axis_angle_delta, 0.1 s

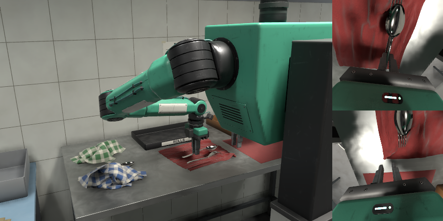R 394 -214 62, -1 5 -100, 100 0 -1, 24. L 446 -23 51, 1 -1 -100, -100 -1 -1, 8. Base. Camera -508 642 567, 85 -46 -27, -48 -87 -3

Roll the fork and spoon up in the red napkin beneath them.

right position: 0.0 0.0 0.0
left position: 0.3 -2.4 -0.3; rotation: -0.60 -0.77 -0.24 0.2; gripper: 0.7
